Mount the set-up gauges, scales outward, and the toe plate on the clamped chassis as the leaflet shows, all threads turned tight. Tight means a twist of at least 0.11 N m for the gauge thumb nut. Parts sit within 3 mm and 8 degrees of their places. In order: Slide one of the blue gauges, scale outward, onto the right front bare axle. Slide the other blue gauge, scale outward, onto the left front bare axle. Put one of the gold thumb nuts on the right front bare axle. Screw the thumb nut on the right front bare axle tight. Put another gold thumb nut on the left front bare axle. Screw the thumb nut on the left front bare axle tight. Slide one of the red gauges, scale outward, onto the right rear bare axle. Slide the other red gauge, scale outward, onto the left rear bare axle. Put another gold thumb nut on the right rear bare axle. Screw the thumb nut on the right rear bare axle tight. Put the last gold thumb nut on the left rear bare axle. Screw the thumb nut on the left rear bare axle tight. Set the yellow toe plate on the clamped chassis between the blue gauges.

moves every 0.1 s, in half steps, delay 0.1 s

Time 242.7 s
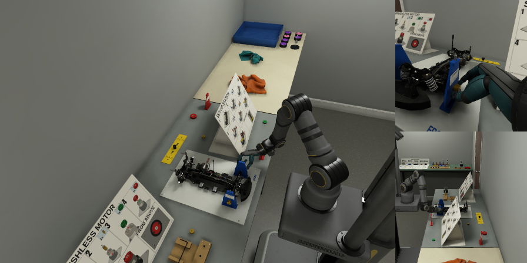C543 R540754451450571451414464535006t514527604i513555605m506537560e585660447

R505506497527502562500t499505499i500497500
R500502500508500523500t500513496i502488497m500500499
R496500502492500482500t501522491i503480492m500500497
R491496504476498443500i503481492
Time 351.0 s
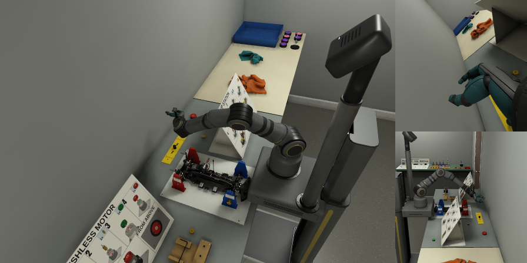C543 R453712515427514566566537565020t513516605i513562605m506536562e530657435

R583580531477558475500
R581588521475556474500
R577594508471554472500
R574596498468552471500
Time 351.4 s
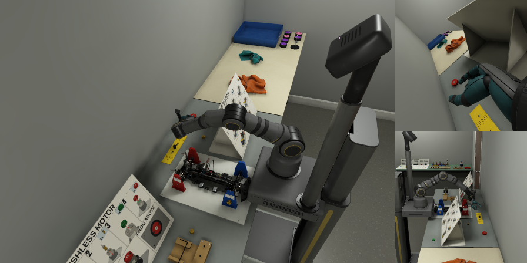C543 R471729521462536585591530528020t513516605i513562605m506536562e524666444

R569592487466548470500
R565588478464546471500
R559584470461544470500
R553578466462540471500
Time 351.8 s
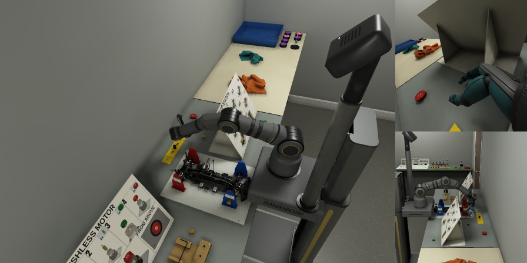C543 R484746518495559581599514495020t513516605i513562605m506536562e521678452

R542562471467532478500
R530544479477524484500
R517522490487514491500
R506510495
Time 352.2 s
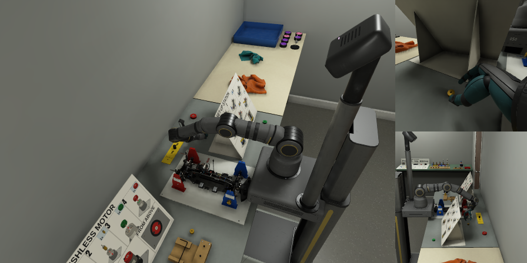C543 R490755513515570570598502478020t513516605i513562605m506536562e521687456

hold
hold
hold
R501506506500498500500
R501514511
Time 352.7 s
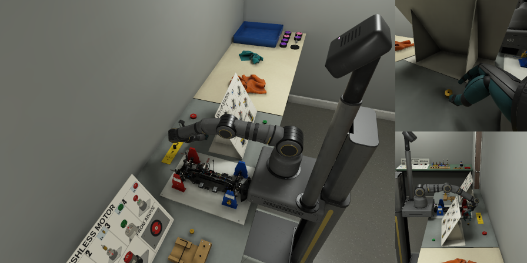C543 R491756513516571569597500477020t513516605i513562605m506536562e521689457

R503524516
R502526519
R504526522
R506524522
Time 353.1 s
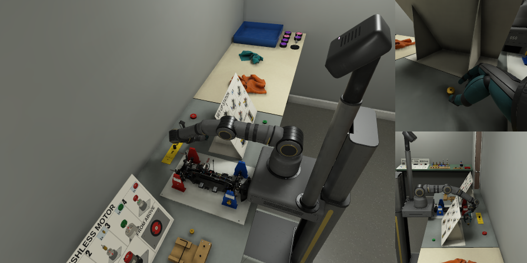C543 R491760515516571569597500478020t513516605i513562605m506536562e521693458

R507518519e509518518
R504512514
R502506508
hold
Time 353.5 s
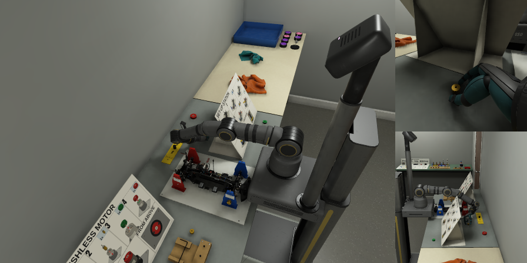C543 R492763518516571569597500477020t513516605i513562605m506536562e522698462

hold
Rt499503500i500497500
Rt500505500i500495500
Ri500494500
Rt499505500i500494500
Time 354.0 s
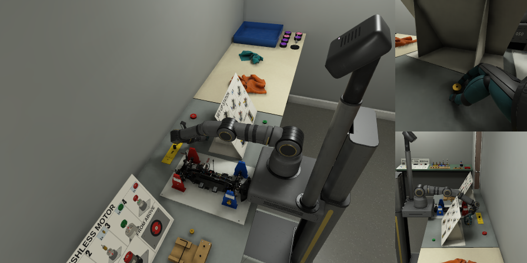C543 R492763518516571569597500478016t513520605i513559606m506536562e522698462

Rt499505500i500494500
Ri500494500
Rt499505500i500494500
Rt499501500i500496500
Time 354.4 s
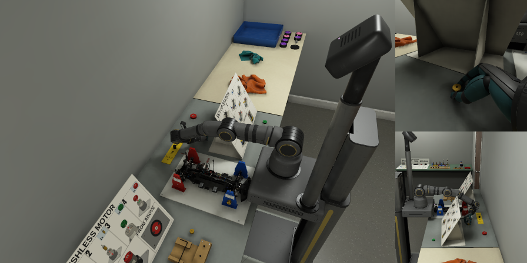C543 R492763518516571569597500478009t513524605i513554606m506536562e522698462

Rt500505498i501494498
Rt501510497i502490496m500500498
Rt501512496i502490496m500500497
R501492502t500508498i501494498
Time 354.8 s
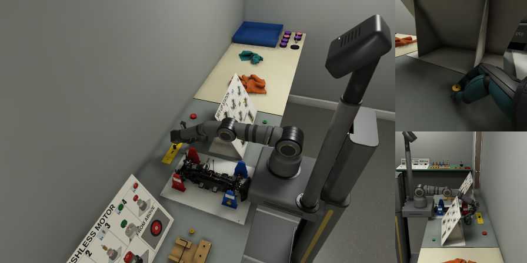C543 R492763518516571569597500478007t513524605i513551605m506536562e522698462

R501482502t500506499i501496499m500500497
R501466502m500500497
R500458500
R500458500i500494498m500500498
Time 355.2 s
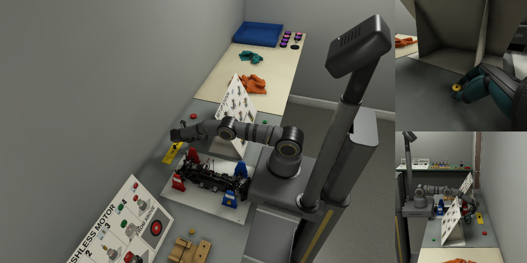C543 R492760519516571569597500478007t513525605i514552606m506536558e522693462

R500468500
hold
R503492501
hold
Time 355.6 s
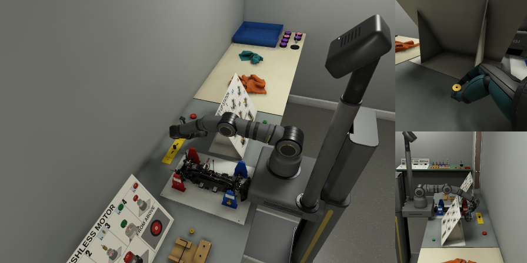C543 R492755518516571569597500478007t513524605i513552605m506536556e522689461

hold
R500500500
hold
hold
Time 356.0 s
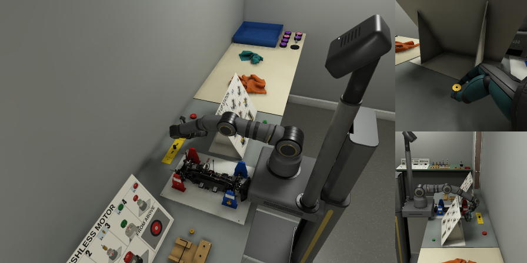C543 R492755518516571569597500478007t513524605i513552605m506536556e522689461

hold
hold
R501482502496492502500
R500462500490480502500
R500428500482464504500
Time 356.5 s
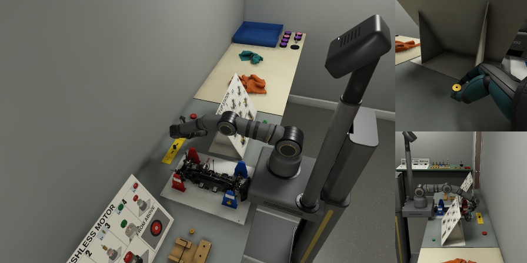C543 R492752519512572568598500482007t513524605i513552605m506536556e523684461

R501402497477452507500t501507498m500501499
R502384499475444508500t501508498i501493498
R504380498472440507500t501509497i501492497m500501498
R498384496471438505500t501510497i502490497
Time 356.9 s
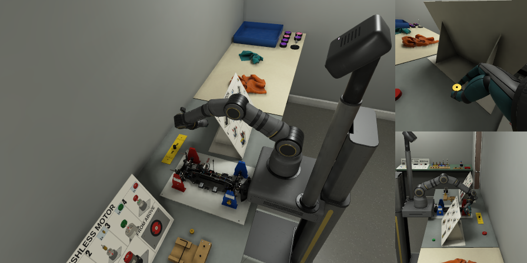C543 R491737518492581559599503510007t513525605i513552605m506537555e529664459

R492390493470438503500t501511497i502489497m500500498
R478408482471440500500t501512496i502488496
R464428471472440498500
R447452454472440491500t501510497i501490497
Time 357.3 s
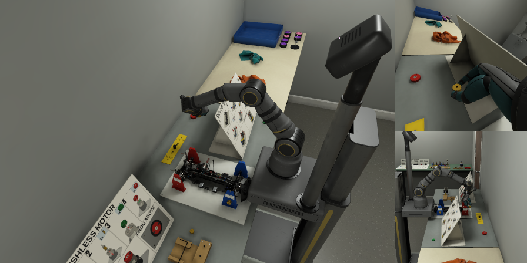C543 R488719515472589536589510545007t513525604i513551605m506537553e544646457

R432472441473440489500t501506498i501494498
R421486431473438484500t501505499i501495499m500500501
R414494426474438483500
R413498424474438483500t500507498i501494498
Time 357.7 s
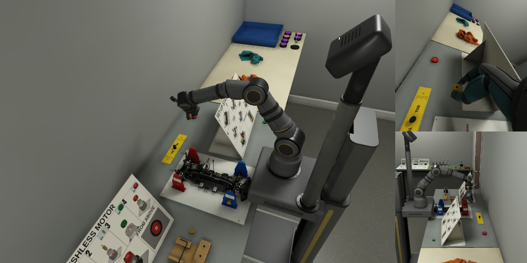C543 R476714503470595509567514573008t514525604i513552606m506537554e546644456

R412500422474438483500t500508498i501492497
R416500420476438483500t500509498i501491497m500500499
R422500420478438482500t500510497i501490497
R435500414482440480500t501512497i502489497
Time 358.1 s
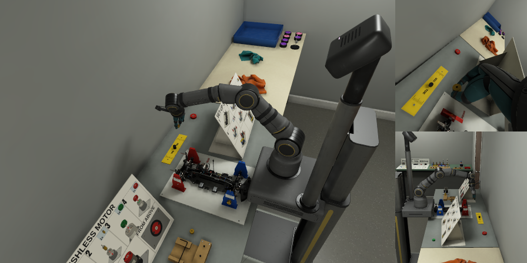C543 R461714488483597485537520590007t513525604i513552605m506537554e539651457

R449500407485440478500i502488496
R469500397490440474500t501510497i502490497
R484500388493440472500t501506498i501493498
R496500385497438470500t500505499i500495499m500500501e479512450
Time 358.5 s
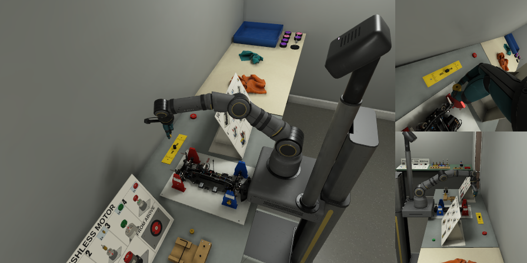C543 R453714468509596474502526597007t513525604i513552605m506537553e530660452

R502498382500438471500
R505500380499438470500m500500502
R507500379499440470500i501494498
R506504382502440471500
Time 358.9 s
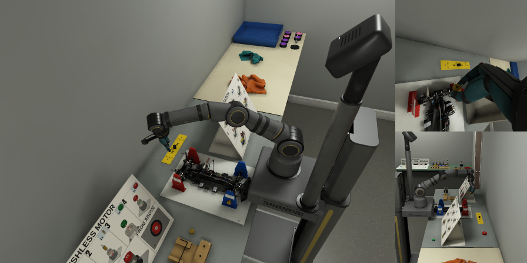C543 R454714447535592482470529591007t513525604i513552606m506537555e526663442

R508510386502440471500
R507524399504438471500
R506542415507440472500
R505564436512440474500
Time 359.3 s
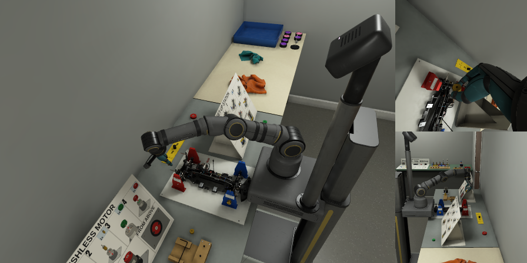C543 R455716430552585499447534577007t513525605i513552605m506537555e523668434

R503586454517440476500
R504602471519438480500
R503614483520438482500
R506614488520442482500t501506498
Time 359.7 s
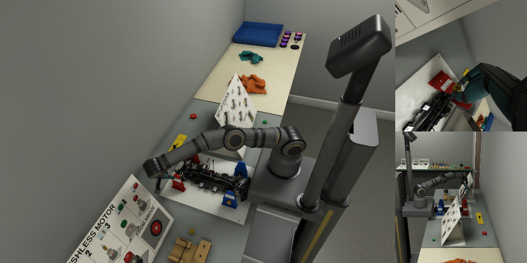C543 R456732423559575529426536557007t513525605i513552605m506537555e521675426

R506608495519450484500t501507498i501492498
R509588505513464490500t501509498i501491498m500500499
R510566515506478495500t500507498i501492498e497506499
R508542521t500506498i501494498
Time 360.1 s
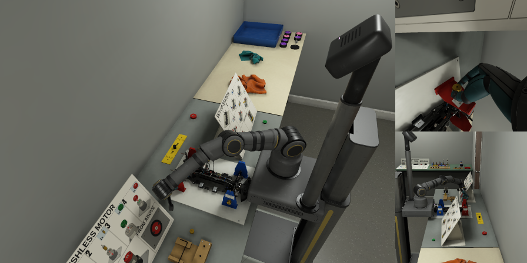C543 R457750423554566553416538538007t514525604i513552606m506537555e520680424

R508526516t500505499
R505512511m499500501
hold
Ri501495499
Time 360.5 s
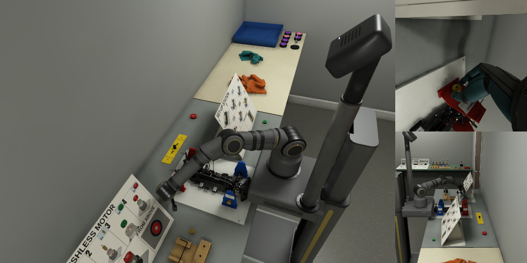C543 R458754425553565555415538536008t513524605i513552605m505537555e520680425

hold
hold
R498498505502500499500
R495498509
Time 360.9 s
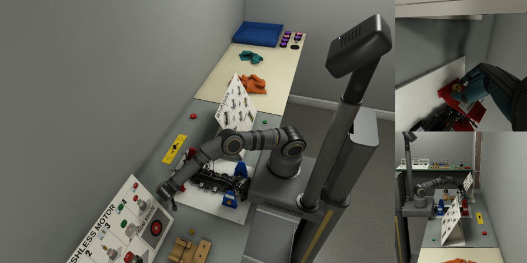C543 R458754425553565555415538536008t513525605i513552606m505537555e520680425

R498498510
R501498511
R503498512
R503498512
